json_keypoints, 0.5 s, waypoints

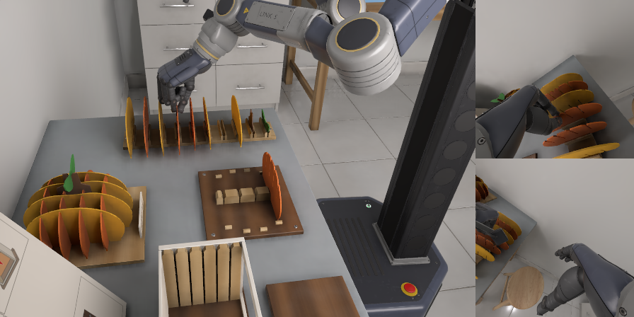R 501 -138 252, 0 0 -100, 100 0 0, 96, tips 15 -12 123, 21 106 124, 4 106 125, -13 107 122, -28 104 102. L 585 99 85, 7 0 -100, -98 -19 -7, 0, tips 15 -38 125, 17 -50 125, 6 -44 72, -10 -40 64, -21 -39 58. Base. Camera 530 898 539, -8 -80 -60, -100 8 3
{"right": {"points": [500.9, -137.7, 371.8, 442.7, -137.8, 251.9, 558.7, -137.9, 251.7], "thumb": [14.9, -12.1, 123.1], "index": [21.1, 105.6, 124.2], "middle": [4.0, 106.3, 125.3], "ring": [-12.5, 106.7, 121.6], "little": [-28.1, 104.4, 102.2]}, "left": {"points": [577.4, 98.4, 205.0, 575.7, 97.0, 84.6, 595.3, 100.8, 85.9], "thumb": [15.2, -38.1, 124.7], "index": [17.0, -50.3, 125.2], "middle": [6.4, -43.6, 72.2], "ring": [-10.0, -40.3, 64.1], "little": [-21.1, -39.4, 57.6]}, "base": [0.0, 0.0, 0.000]}

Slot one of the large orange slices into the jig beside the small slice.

{"right": {"points": [500.9, -137.7, 371.8, 442.7, -137.8, 251.9, 558.7, -137.8, 251.7]}, "left": {"points": [578.0, 98.3, 249.8, 576.2, 96.9, 129.4, 595.8, 100.6, 130.8], "thumb": [16.1, -50.5, 121.9], "index": [17.7, -45.3, 123.5], "middle": [6.4, -43.6, 66.5], "ring": [-9.9, -40.1, 58.7], "little": [-21.0, -39.5, 53.7]}}
